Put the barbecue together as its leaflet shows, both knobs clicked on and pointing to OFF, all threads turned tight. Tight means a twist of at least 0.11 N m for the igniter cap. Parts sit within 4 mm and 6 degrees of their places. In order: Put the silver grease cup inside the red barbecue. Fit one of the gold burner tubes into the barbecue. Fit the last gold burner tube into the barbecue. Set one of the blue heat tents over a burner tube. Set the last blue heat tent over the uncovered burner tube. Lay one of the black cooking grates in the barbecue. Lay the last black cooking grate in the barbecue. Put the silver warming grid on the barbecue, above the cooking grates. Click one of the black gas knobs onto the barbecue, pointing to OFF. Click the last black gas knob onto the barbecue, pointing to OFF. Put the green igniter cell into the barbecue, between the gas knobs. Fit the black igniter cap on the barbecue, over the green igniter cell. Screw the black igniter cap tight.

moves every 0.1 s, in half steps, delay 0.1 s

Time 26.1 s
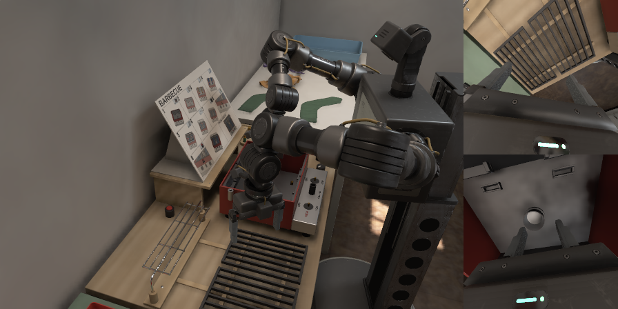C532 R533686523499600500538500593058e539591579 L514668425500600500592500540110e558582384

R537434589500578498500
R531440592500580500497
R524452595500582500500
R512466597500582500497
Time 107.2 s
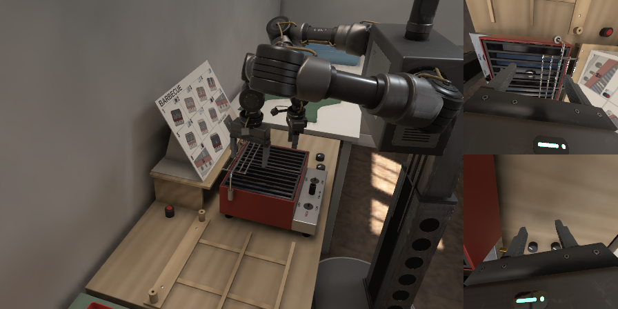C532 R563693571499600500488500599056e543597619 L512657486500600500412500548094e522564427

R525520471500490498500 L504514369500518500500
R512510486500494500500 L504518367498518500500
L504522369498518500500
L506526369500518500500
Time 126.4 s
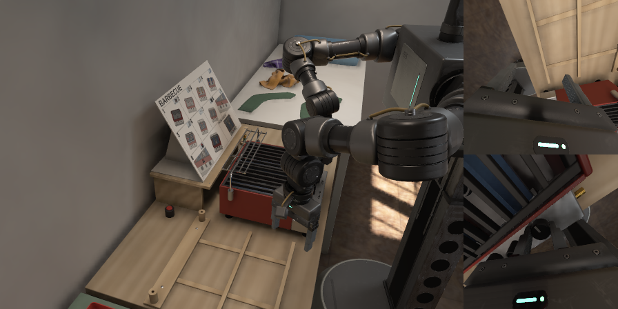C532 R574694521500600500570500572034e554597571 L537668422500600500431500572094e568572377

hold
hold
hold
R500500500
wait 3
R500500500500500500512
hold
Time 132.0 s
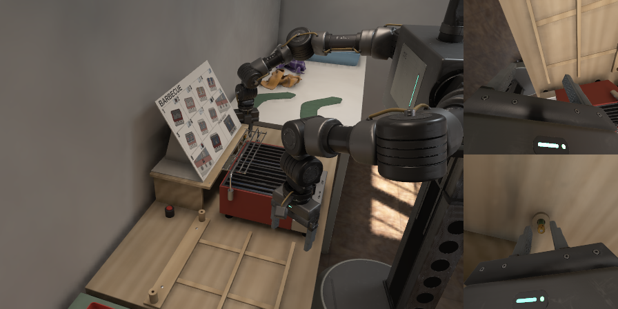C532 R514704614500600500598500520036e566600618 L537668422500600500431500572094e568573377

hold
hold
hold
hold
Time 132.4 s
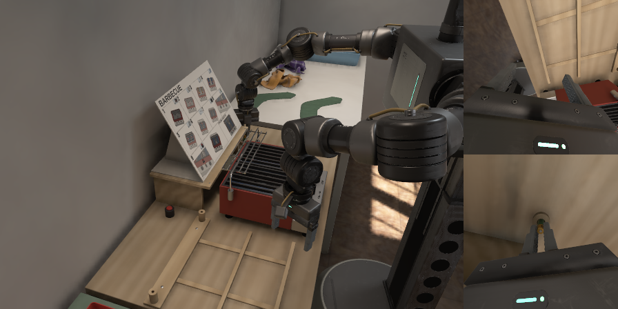C532 R514704614500600500598500520013e566601618 L537668422500600500431500572094e568573377

R500488500
R500472500
R505448495
R513428483500498500500
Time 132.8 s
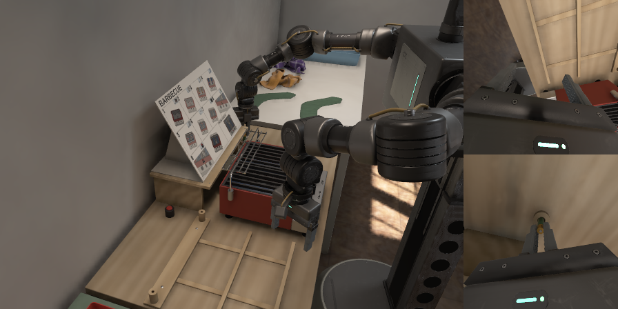C532 R514699613500600500598500520012e567597620 L537668422500600500431500572094e568573377

R527420460
R549430434500496498500
R565440411500496498500e515450524 Le500498500
R569446402500494498500e508458513
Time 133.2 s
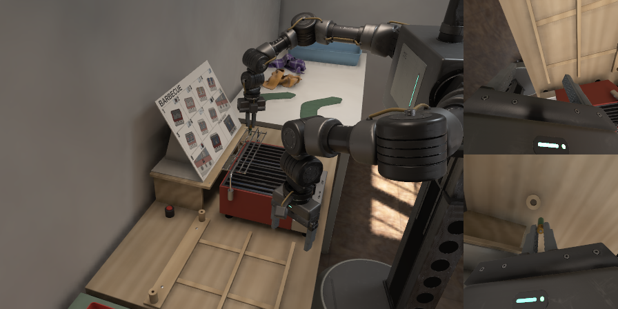C532 R523685601500600500597500522012e570586626 L537668422500600500431500572094e568573377

R571448399e503462504
R571448399500494498500e497464492
R570450397e488466480
R570454394500494498500e479472463
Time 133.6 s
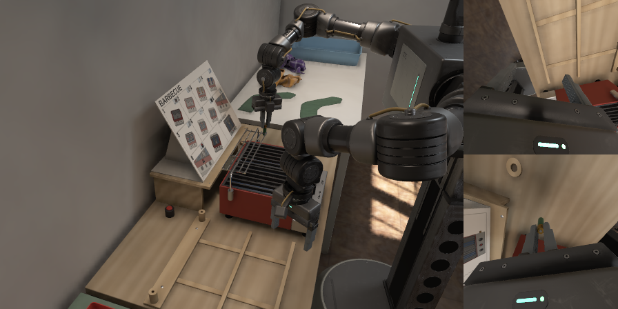C532 R536674582500600500597500526012e570578625 L537668422500600500431500572094e568572377

R567458390e472476450
R562464387500494498500e467468433
R559470381e464460413
R555476380500494498500e463462399
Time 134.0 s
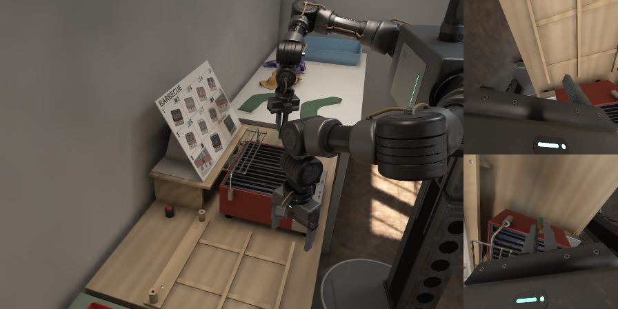C532 R549667559500600500596500529012e564572612 L537668422500600500431500572094e568572377

R552482376500494500500
R548488375498494500500
R544494374
R540498375500496498500
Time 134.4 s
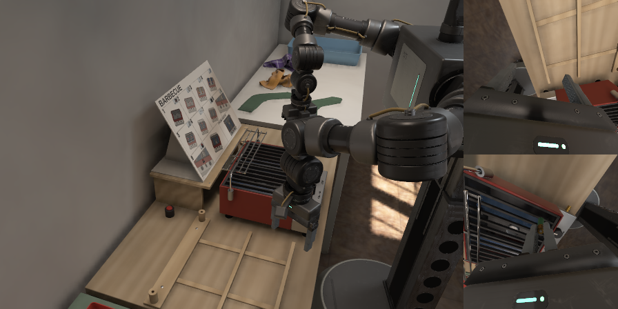C532 R559664534500600500595500532012e557569590 L537668422500600500431500572094e568572377

R537500373500494500500
R537502373500494500500e496502370
R533518390498496500500
R525542416498496500500
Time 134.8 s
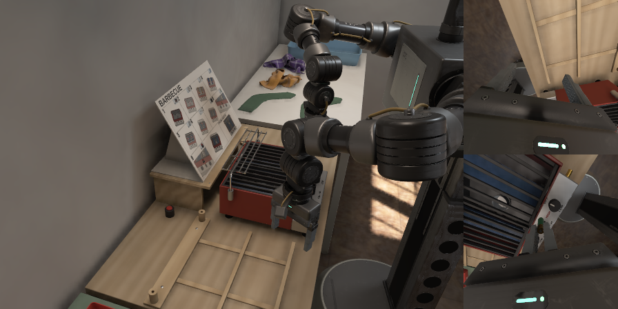C532 R566665510500600500593500536012e556571564 L537668422500600500431500572094e568572377

R517556450
R508550478
R501532494
R500514500
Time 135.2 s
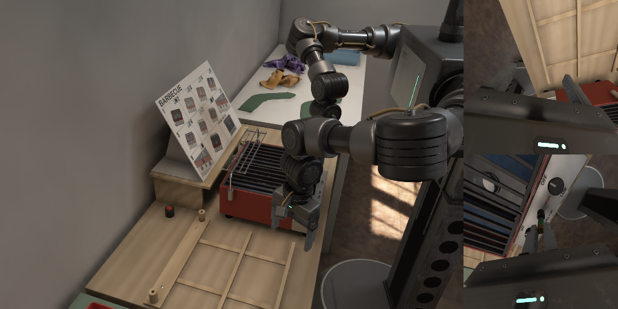C532 R568674503500600500593500537012e556579556 L536668422500600500431500572094e568572377

hold
hold
hold
hold
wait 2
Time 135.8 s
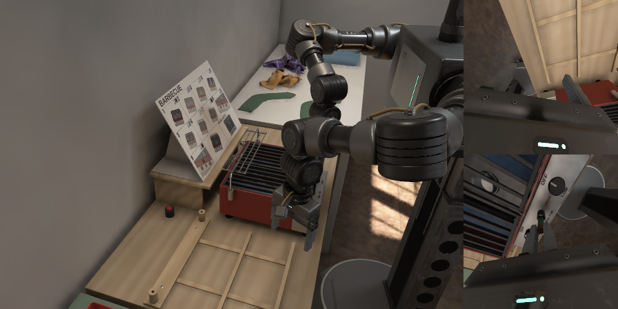C532 R568675503500600500593500537012e556579556 L537668422500600500431500572094e568572377

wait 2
R500502502
R500508502
R500512502
R500512500
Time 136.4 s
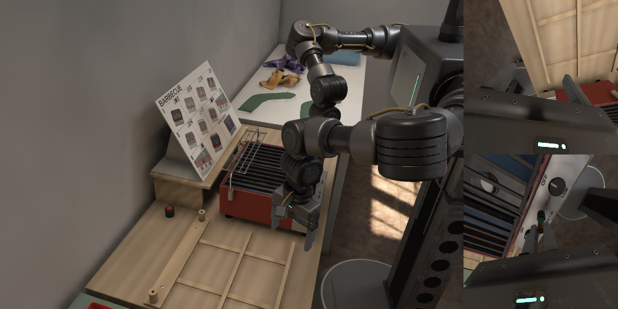C532 R568676503500600500593500537012e556580556 L537668422500600500431500572094e568572377

R502512500
R502512500
R500512500
R500512500
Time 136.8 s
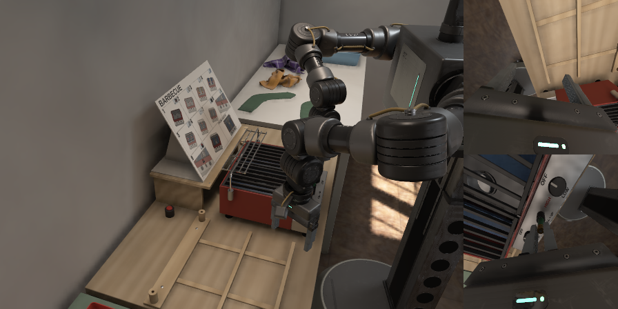C532 R568679503500600500593500537012e556582556 L537668422500600500431500572094e568572377

R500512500
R500512500
R500512500
R500510502
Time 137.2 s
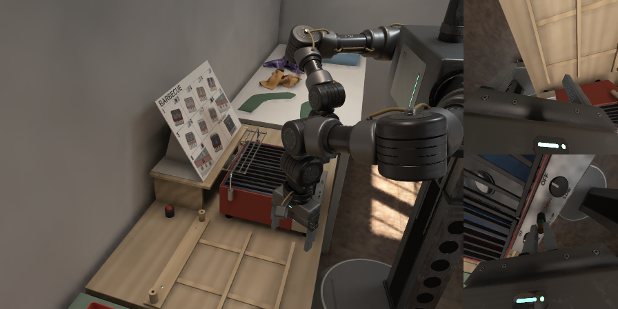C532 R568681503500600500593500537012e555585556 L537668422500600500431500572094e568572377

R500510502
R500512500
R500512500
R500512500
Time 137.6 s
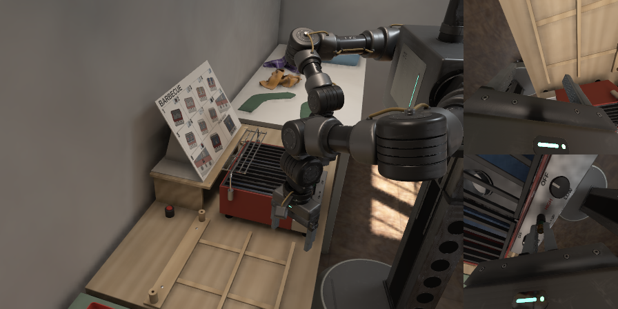C532 R568684503500600500593500537012e556586555 L537668422500600500431500572094e568572377

R500512500
R500512500
R500510500
R500508500
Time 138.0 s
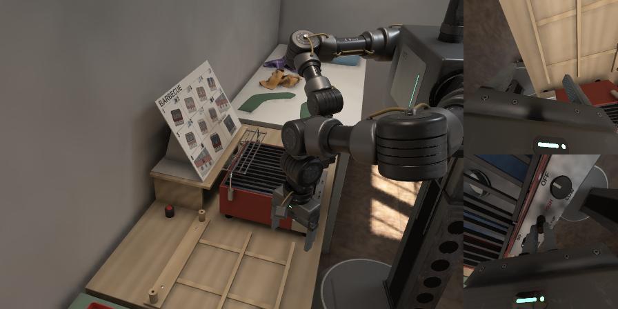C532 R568686503500600500593500537012e556588555 L537668422500600500431500572094e568572377

hold
hold
hold
R500500500500500500516 L494504509502498500460
R500498500 L488508523504496497460
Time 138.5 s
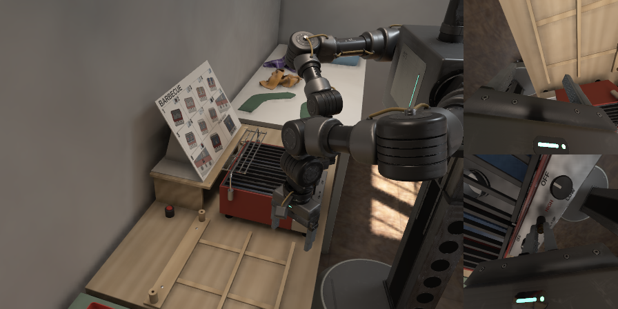C532 R568686503500600500593500537016e556589555 L536668422500600501431499572094e568573378

R500484500 L474516546509492494460
R500468502e498468502 L463524566513488492469
R500450510 L453532584514482489500
R498440525 L445536596516480489500
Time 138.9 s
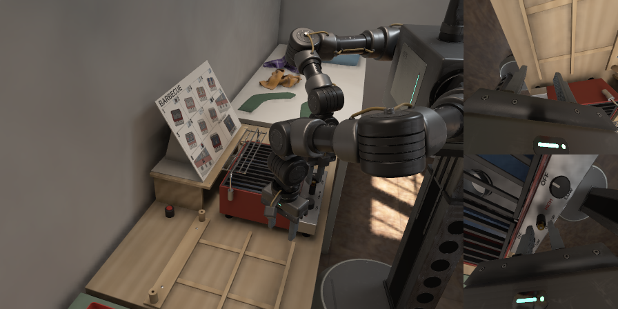C532 R568681503500600500593500537028e555583556 L529673434505600508425498566051e560576386

R494452556 L441538600518480488500
R490470587 L441538600520480486500
R488486612 L448534593518482487500
R486490623500498500500 L454528580514486489500
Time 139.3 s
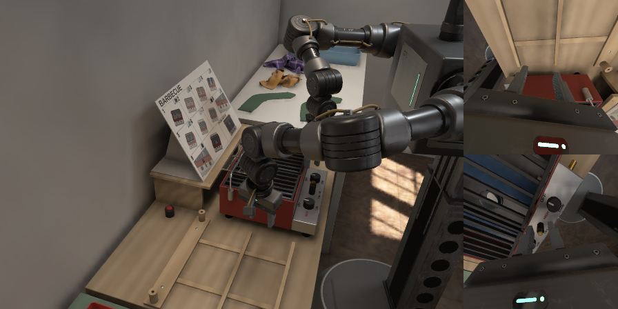C532 R566674518500600500593500537028e554577572 L518680454513597522416498555051e550585401

R487492628e512480622 L468520557509490494500
R487492628502498500500 L480512536506492497500e488510533
R489490626 L491504516e493500516
R488490624 L497500505502498500500e499500504
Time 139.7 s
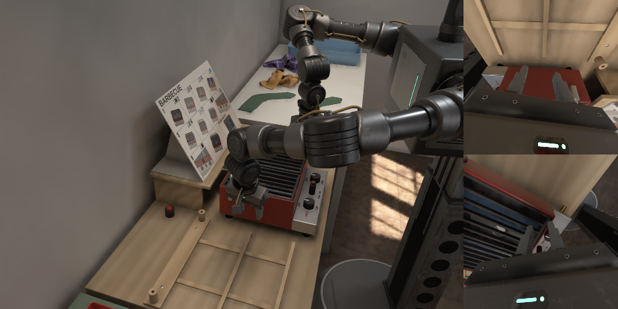C532 R563672544500600500593500538028e558574597 L513683462515595527413499550051e546588409

R487492627500498500500
R487492627
R487494627
R486494625
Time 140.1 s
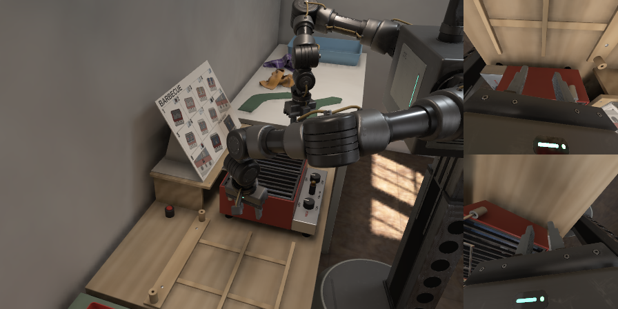C532 R561670570500600500592500539028e569573623 L513684462515595527413499550051e547588409

R486492625502498500500e573492596
R486492625e578490589
R489492616500498500500e575494576
R490494601 L500500500
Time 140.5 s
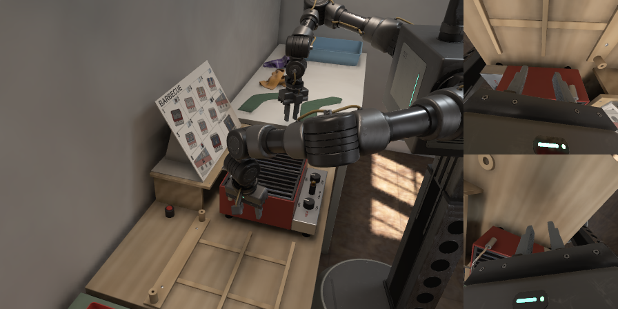C532 R558669595500600500592500540028e585571642 L513684462515595527413499550051e547588409

R491494575
R494496546
R498498521
hold
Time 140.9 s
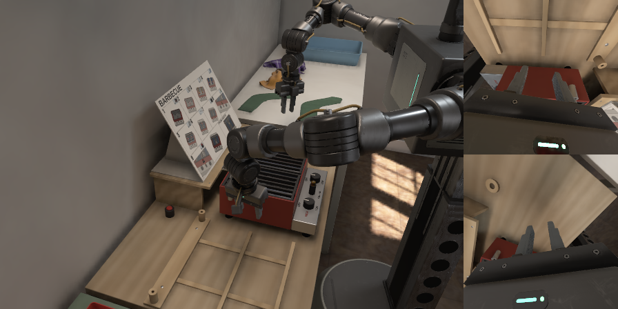C532 R557668606500600499592500540028e592572648 L513683462515595527413499550051e546588409

hold
hold
R500500500
hold
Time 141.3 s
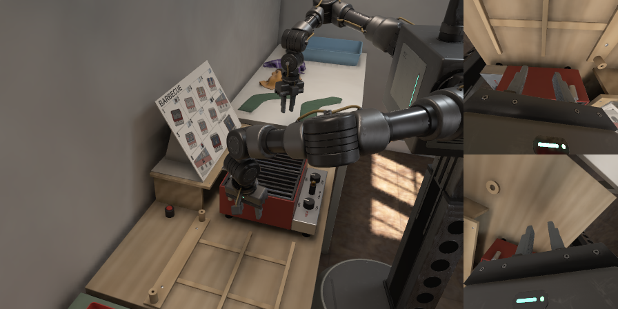C532 R557668606500600500592500540028e592572648 L513683462515595527413499550051e546588409

hold
B503500500
B513500500
B527500500
B541500500
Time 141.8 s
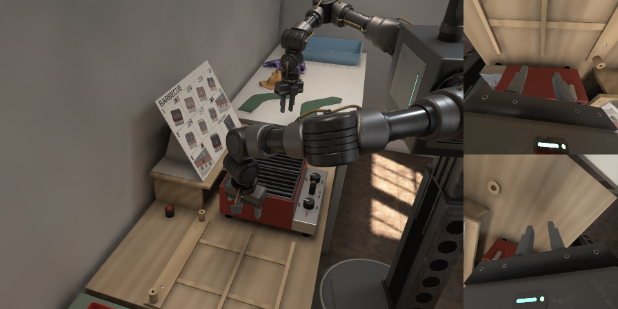C532 R554667606499600500592501540028e586572648 L511683463514595527413498550051e541588409

B551500500
B557500500
B558500500
B557500500
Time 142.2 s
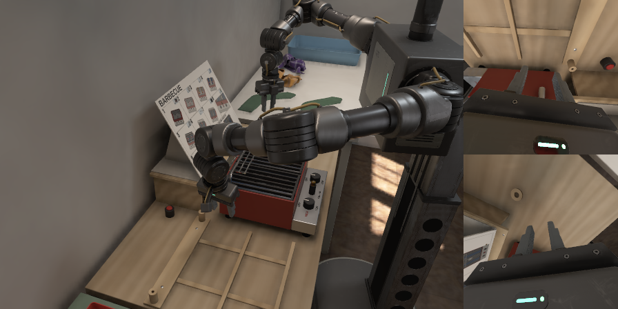C532 R530668609500600500592500540028e562572651 L486684465515595527413499550051e517588412

B551500500
B543500499
B531500500
B518500500
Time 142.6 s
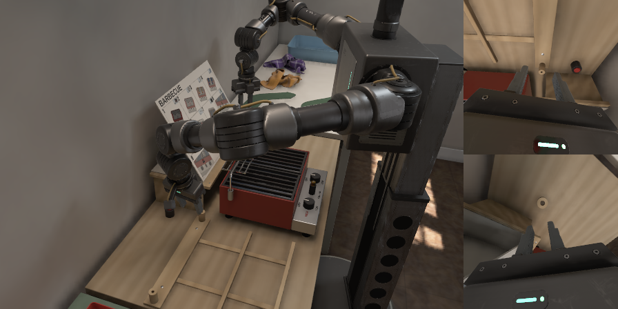C532 R509669611500600500592500540028e543572653 L465684468515595527413499550051e498588414

hold
hold
hold
hold
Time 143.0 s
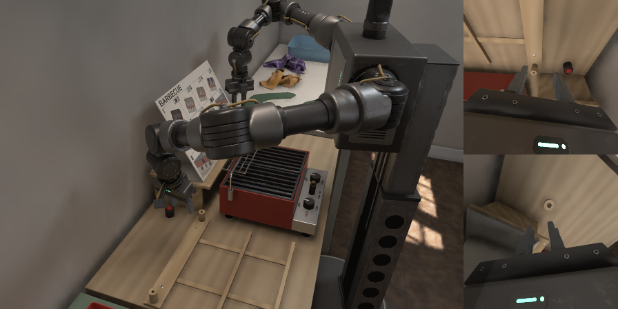C532 R508668611500600500592500540028e542572653 L464683468515595527413499550051e497588414

hold
hold
hold
hold
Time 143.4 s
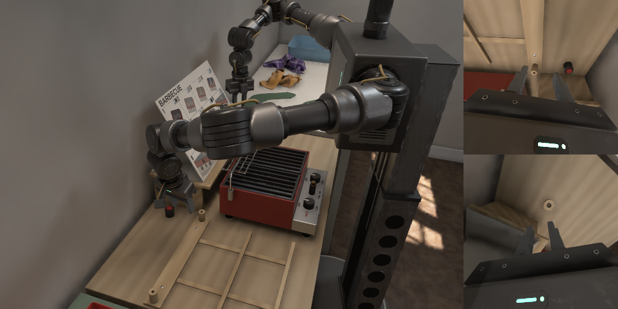C532 R507668611500600500592500540028e542572653 L463684468515595527413499550051e497588414

hold
hold
hold
L492506512
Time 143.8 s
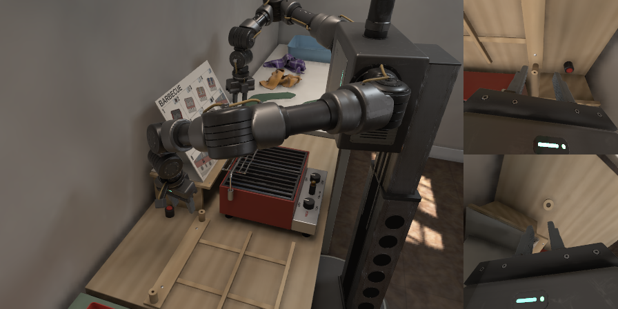C532 R507668611500600500592500540028e542572653 L463683468515595527413499550051e497588414

L483510530
L466522559502498498500
L450532582
L442538594502498498500
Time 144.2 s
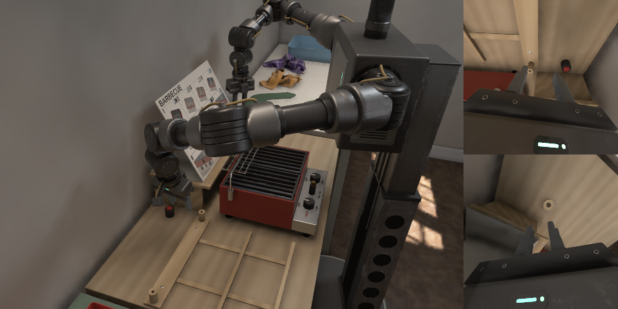C532 R507668611500600500592500540028e542572653 L458687475516595528413500549051e493592427

L442538594502496498500
L456528571
L472518546502498500500
L485508519
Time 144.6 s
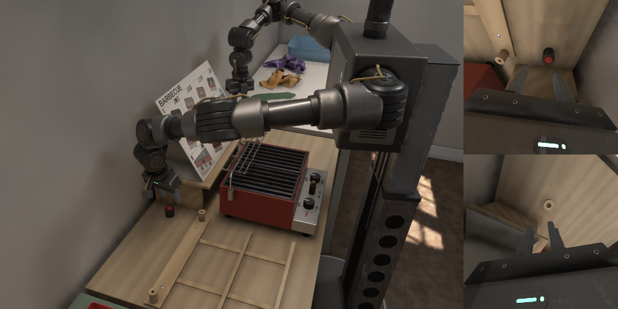C532 R507668611500600500592500540028e542572653 L448693492517594529412501548051e491600451

hold
L498500500
L500500500
hold
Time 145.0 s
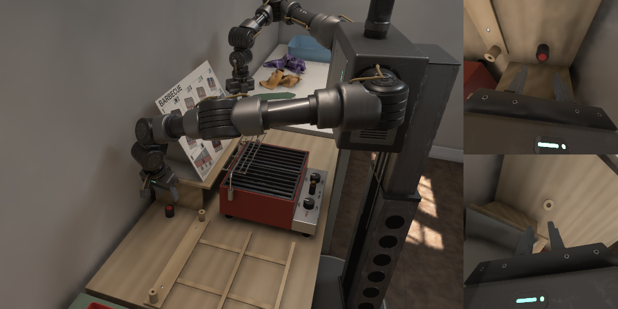C532 R507668611500600500592500540028e542572653 L447694493517594530412500547051e491601453

hold
hold
hold
L500516500
L500534500
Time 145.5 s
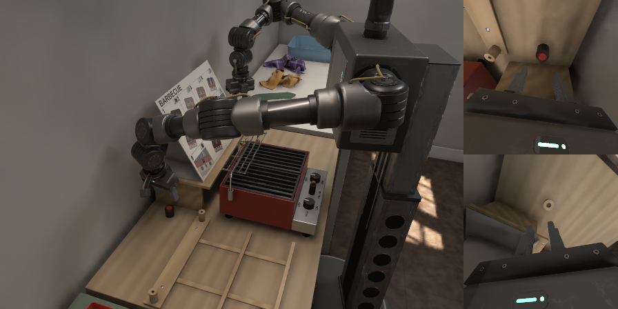C532 R507668611500600500592500540028e542572653 L447694493516594530412500547051e491602453

L502556500
L500566498
L502558498
L500538500500500502500
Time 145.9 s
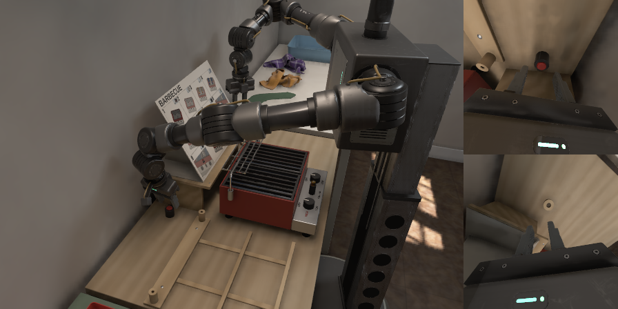C532 R507668611500600500592500540028e542572653 L447705493517594530412501548051e494611460

L500518500
hold
hold
L500500500
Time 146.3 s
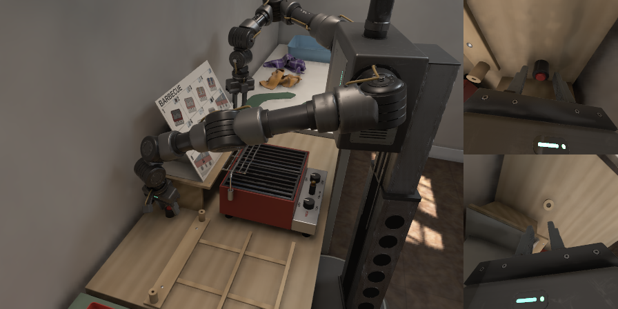C532 R507668611500600500592500540028e542572653 L447709493516594530412500548051e495613461

hold
L500500500500500500470
hold
L500496500
L500488500
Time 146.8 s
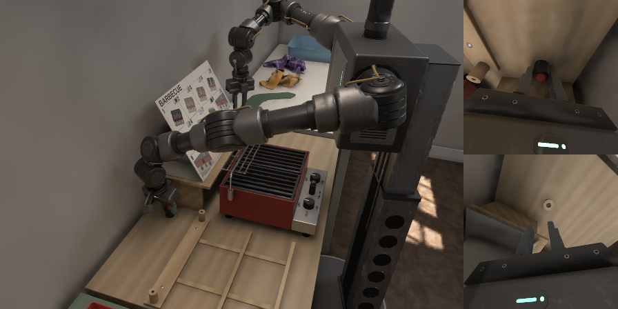C532 R507668611500600500592500540028e542572653 L447708493516594530412500548031e495613461

L500468500
L500446500
L506420497500502500500
L514396489500508500500
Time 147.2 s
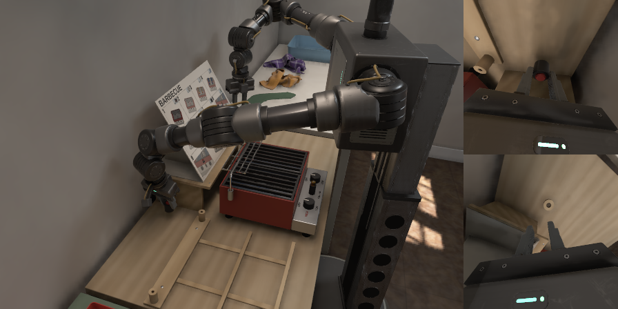C532 R507668611500600500592500540028e542572653 L447699493516594530412500548031e492605454

L532388478498518502500e486400415
L559396465496532503500
L580404461494542503500
L590406469496550503500
